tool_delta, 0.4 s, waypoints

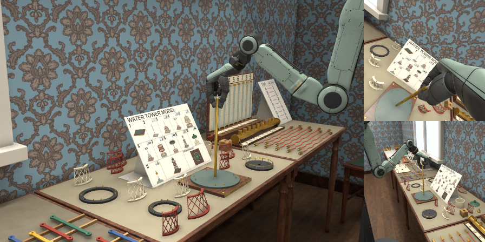R 140 260 1473, 0 100 0, -80 0 60, 0, tips 20 41 149, 22 67 151, 8 52 87, -13 49 78. Base. Camera 1348, 0 22 98, 100 -1 0

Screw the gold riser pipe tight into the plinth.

R500500499500499500505t494496499i506503499m500500500r500500499 B500500500
